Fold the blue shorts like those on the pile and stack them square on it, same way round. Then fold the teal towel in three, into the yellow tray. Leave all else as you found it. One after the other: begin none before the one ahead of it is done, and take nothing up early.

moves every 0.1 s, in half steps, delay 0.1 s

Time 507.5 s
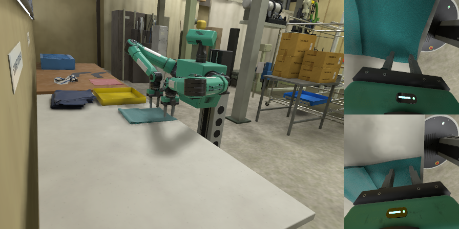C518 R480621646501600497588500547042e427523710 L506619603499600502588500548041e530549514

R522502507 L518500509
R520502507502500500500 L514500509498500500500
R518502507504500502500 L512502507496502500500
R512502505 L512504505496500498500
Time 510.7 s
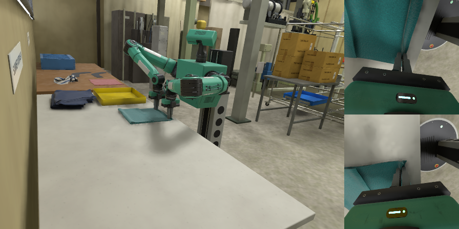C518 R482624646499600502588500547004e427524703 L507623603501600499588500547004e527551515

hold
R500504502
hold
L500502500
R500502502 L500500500
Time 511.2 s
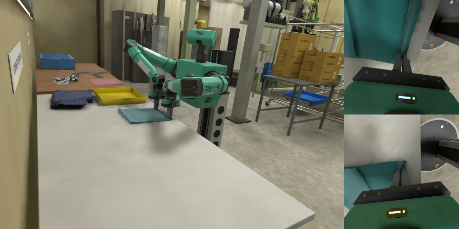C518 R482624646499600502588501547004e427524703 L507623603501600499588500547004e527551515

R498498500 L498496500
R496492500500500498500 L496490500
R496484500 L496482498
R496478500 L496476498
R494472498500500498500 L494474498502500498500
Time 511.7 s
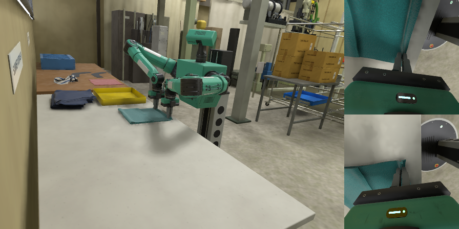C518 R481622646500600502588500547004e427523706 L505621602501600499588500547004e528549515

R488468495e507484524 L490470496
R484466493500500496500e509484524 L484466493502500496500
R482466491502500496500 L480466491502500496500
R481466489502500496500 L479466489502500496500
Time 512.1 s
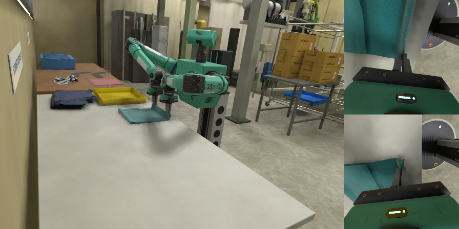C518 R478615645502600502588497547004e429519711 L503614601503600501588497547004e531545514

R477468489502500494500 L477468487502498496500
R475470489502500494500 L475470487504498496500
R473472487502500494500 L471474487504500494500e508488498
R471474485502500494500 L469476484502500494500
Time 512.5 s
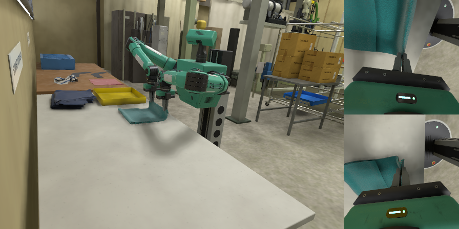C518 R473609642506600504588493547004e429519716 L497607598506600504588493547004e533543513

R469478484502500494500 L467476484502500494500
R467480484502502494500 L467480484504500494500
R467484484504502492500 L467484482504500494500
R465486482504500492500e496506496 L465486482504500494500
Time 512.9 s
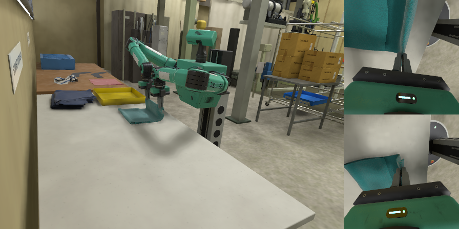C518 R466604638511599505588488547004e428520718 L490603595511599506587487547004e533542513

R465490482502500492500 L463490482504500494500
R465492482502500492500 L463494482504500492500
R465496482504500492500 L465496482504500492500
R463498482504500492500 L463498480504500492500
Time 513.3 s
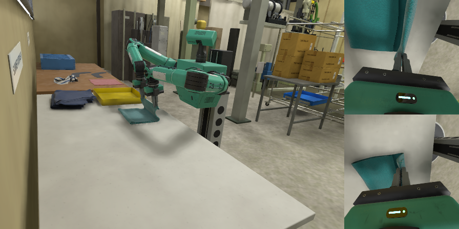C518 R458602634517598508587481546004e427523716 L481601591516598510587481546004e531544514

R463504482504500492500 L463504480504500492500
R465506482502500492500 L465506482504500492500e484512507
R467508482502500490500 L467508482504498492500e486506507
R469510482504500490500 L467512484504498492500
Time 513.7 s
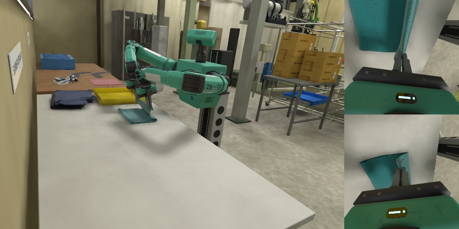C518 R449603630523597510585475546004e426527713 L473602586522597514585474545004e528546516

R469516484504500490500 L469516484506500492500
R469518484504500492500 L471518485506500492500
R473520487504500490500e493520474 L473520487504500492500
R475522487504500490500 L475522487504500490500
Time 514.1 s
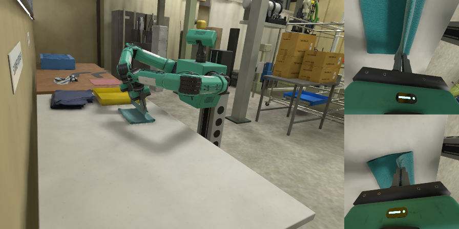C518 R442607626530594514583467545004e424531708 L466606583528594518583467545004e524550518

R477524489504500490500 L477524487506500490500
R478526491504500490500 L479526489506500490500
R482528491504500490500 L480528491504500490500
R484526493504502490500 L484526493504500492500
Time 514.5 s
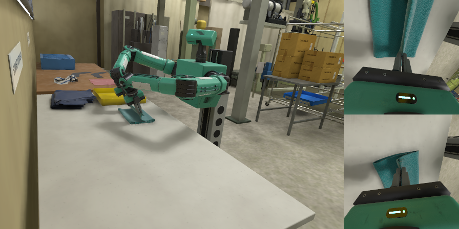C518 R437613624537591517581460543004e423537703 L460611580535591522580459543004e520555520

R488524495504502490500 L490526496504500492500
R492522496504500492500 L492522496504498492500
R496518498504500494500 L494518498504498494500
R496514500502500494500 L498514500504500494500
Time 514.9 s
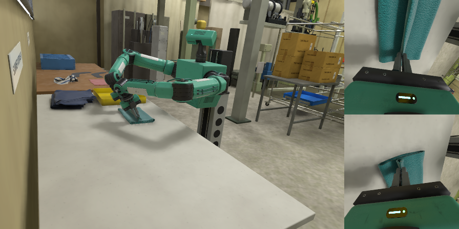C518 R434618622543588519578453542004e422542700 L458617579540588525577453542004e518559522

R498510500502500494500 L500510500
R500506500 L500506500
L500502500500500498500
hold
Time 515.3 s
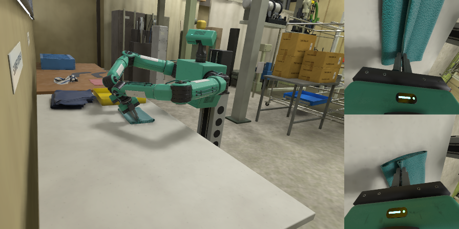C518 R433620622545587520577450541004e422544699 L457619578542587526577450541004e517560523

hold
hold
R498498500498500504510 L500498500498500504510
R494498498496500508524 L494496498496500508524e500492500
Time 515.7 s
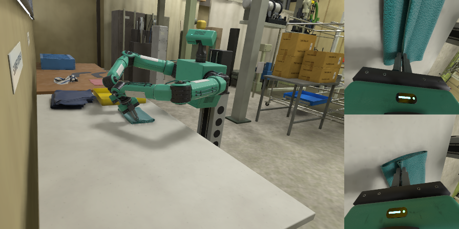C518 R433620622545587520577451541008e422543699 L457619578542587526576450541006e517560523

R490494496493500514500 L490494494493500514500
R488492493491500518516 L488494491491500520516
R488490493487500521500 L488492493489500523500
R488490493487500523516 L488488493487500523516e508476494
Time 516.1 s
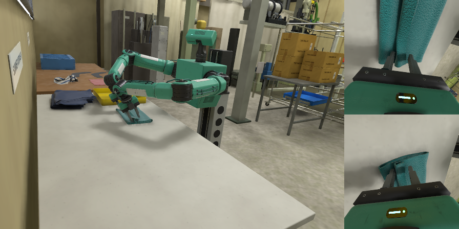C518 R431619621535592515581462543044e422540702 L455618577532592521582462544044e519557521

R490486496487500527500e507470514 L490486496487500525500e513474489
R492486496485500527516e507466516 L492486496487500527516e517478489
R494488496485500527500 L494490496487500527500
R494496498487500525506 L494494498487500525506
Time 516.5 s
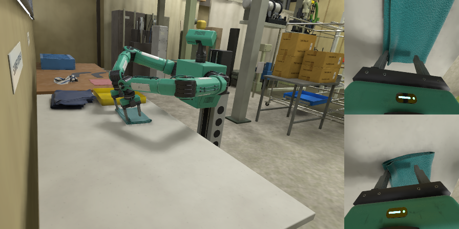C518 R428617620516599505587483546076e424533706 L452616576513598511587483546076e523552518

R498500498489500521500 L498500500489500521500
R500500500491500516500 L502502500491500518500
R502500502496500510500 L502500500494500510500
R502500502498500504500
